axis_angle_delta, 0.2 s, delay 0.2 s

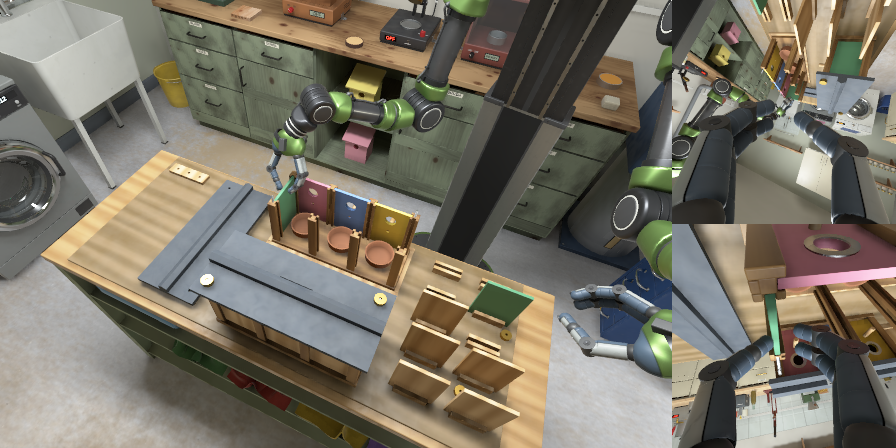R 531 -437 198, 46 22 -86, -25 96 12, 22, tips 0 -20 145, 12 19 146, -12 19 146. L 635 234 424, -30 -76 -58, 95 -18 -25, 21, tips 0 20 146, 12 -18 146, -12 -19 146. Base. Camera 1060 54 936, -53 -33 -78, -56 82 4

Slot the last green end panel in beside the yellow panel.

right position: -1.2 9.5 2.4; rotation: 0.00 -0.10 0.99 14.1; gripper: 2.2; thumb: 0.0 0.0 0.0; index: 0.0 0.0 0.0; middle: 0.0 0.0 0.0
left position: 0.0 0.0 0.0; rotation: -0.95 -0.29 0.08 0.1; gripper: 2.1; thumb: 0.0 0.0 0.0; index: 0.0 0.0 0.0; middle: 0.0 0.0 0.0
base: 0.0 0.0 0.0
